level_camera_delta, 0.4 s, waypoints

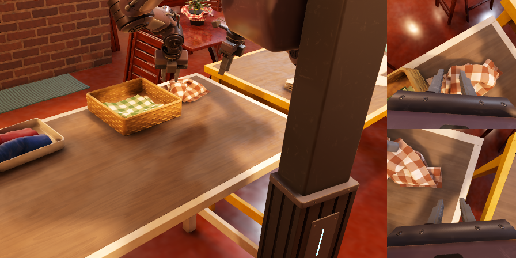R 138 579 1451, -21 97 11, 47 0 88, 34. L -58 601 1407, -5 89 45, 99 0 10, 33. Base. Camera 666, 2 50 87, 100 -4 0

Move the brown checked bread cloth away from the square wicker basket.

R500500500 L502519506500500499500 B500500500
